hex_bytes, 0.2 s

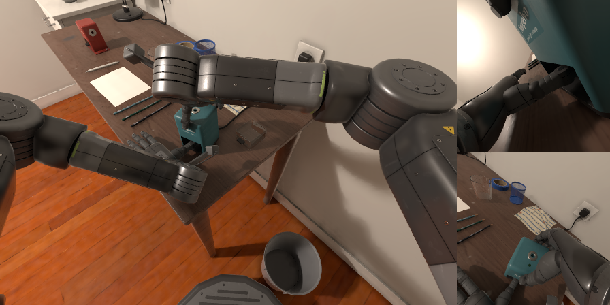R -85 361 391, -23 97 12, 47 0 88, 80, tips 15 -1 125, 21 94 126, 4 95 125, -13 95 121, -27 94 107. L -207 514 342, -29 90 33, 67 44 -60, 96, tips 123 -19 41, 27 -143 97, 5 -153 102, -18 -145 97, -39 -123 85. Camera 1239, -1 81 59, 100 1 0

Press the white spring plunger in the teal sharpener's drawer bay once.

8027FC8008008008005178008008008008008008008008007FF7F07FE8008008008DA7D081F800800800000800800800800800800800800800800800800800800800
